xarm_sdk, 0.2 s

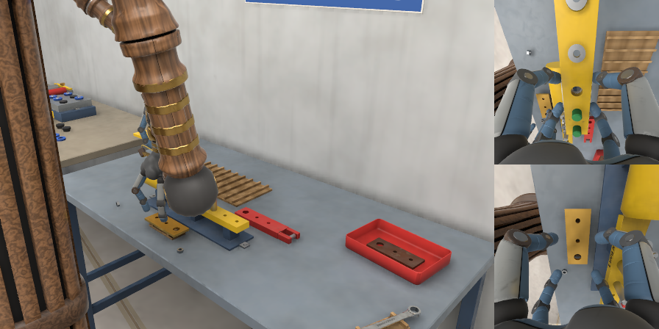R 366 117 89, 0 0 -100, 71 -71 0, 100, tips 0 -60 179, 60 -1 179, 0 60 179, -60 0 179. L 522 322 195, 0 0 -100, 71 70 0, 80, tips 0 50 178, 50 -1 178, 1 -49 178, -49 2 178. Base. Camera -339 -927 735, 65 65 -38, 71 -71 0
right.set_servo_cartesian([365.9, 116.5, 89.1, -179.9, 0.2, 45.1])
right.set_gripper_position(437)
right.move_thumb(0.0, -59.9, 178.8)
right.move_index(60.5, -0.5, 179.3)
right.move_middle(-0.1, 60.2, 179.0)
right.move_ring(-60.3, 0.0, 179.3)
left.set_servo_cartesian([522.0, 321.9, 194.6, -179.9, -0.2, 134.7])
left.set_gripper_position(347)
left.move_thumb(0.0, 50.4, 178.5)
left.move_index(49.7, -1.0, 178.4)
left.move_middle(1.3, -49.0, 178.1)
left.move_ring(-49.1, 1.7, 178.2)
base.move(0.0, 0.0, 0.0)

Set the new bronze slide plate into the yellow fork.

right.set_servo_cartesian([365.8, 115.9, 75.3, -179.9, 0.2, 45.0])
right.set_gripper_position(438)
right.move_thumb(0.0, -60.0, 179.0)
right.move_index(60.2, -0.5, 179.3)
right.move_middle(-0.1, 60.1, 178.8)
right.move_ring(-60.0, 0.0, 179.3)
left.set_servo_cartesian([521.9, 322.1, 198.5, -180.2, -0.4, 134.7])
left.set_gripper_position(281)
left.move_thumb(0.0, 36.8, 174.2)
left.move_index(31.0, 10.5, 171.2)
left.move_middle(-10.5, -31.9, 172.1)
left.move_ring(-32.1, -10.2, 172.2)
base.move(0.1, 0.0, 0.0)
